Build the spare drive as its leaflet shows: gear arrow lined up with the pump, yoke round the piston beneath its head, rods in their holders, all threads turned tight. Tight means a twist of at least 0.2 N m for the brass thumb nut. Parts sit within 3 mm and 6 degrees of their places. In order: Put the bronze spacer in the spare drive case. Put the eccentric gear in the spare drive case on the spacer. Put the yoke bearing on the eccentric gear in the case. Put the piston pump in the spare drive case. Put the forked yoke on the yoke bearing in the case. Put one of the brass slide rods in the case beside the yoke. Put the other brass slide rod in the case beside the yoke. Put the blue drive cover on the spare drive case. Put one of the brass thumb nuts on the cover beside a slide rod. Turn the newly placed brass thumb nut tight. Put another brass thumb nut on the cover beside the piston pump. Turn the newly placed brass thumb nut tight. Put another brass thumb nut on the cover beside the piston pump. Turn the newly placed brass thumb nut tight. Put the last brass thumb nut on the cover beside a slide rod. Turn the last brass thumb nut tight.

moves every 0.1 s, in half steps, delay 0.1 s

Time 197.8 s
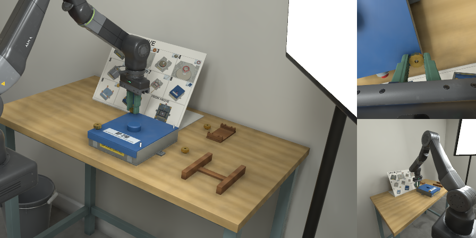C524 R472661627500600499444500583026e412542591

R499498502501606498500
R500498500501606498500
R500498500501606498500
R500498500501604498500
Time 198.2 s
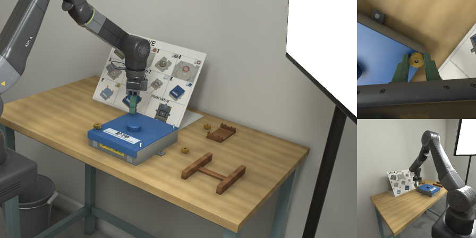C524 R472661627500600499520501598026e412542591

R500498500500604497500
R500498500500606497500
R500498500501608498500
R497498500501592498500
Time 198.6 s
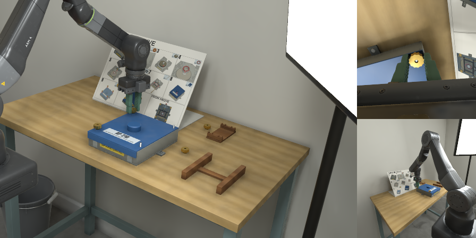C524 R472661627500600499584500554027e412542591

R498498499501550498500
R498498499
hold
hold
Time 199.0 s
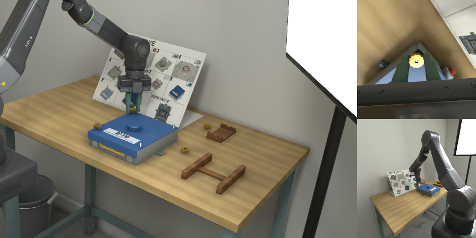C524 R472661628500600500594500535025e412541591

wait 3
R500498497
hold
hold
R500498497500544500500
R500498497500588500500
R498498499500604500500
R498498499501598498500
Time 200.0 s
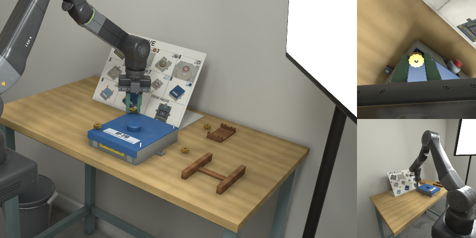C524 R472661627500600499600500494026e412541591

R500498500501562498500
hold
R498498499500506500500
hold
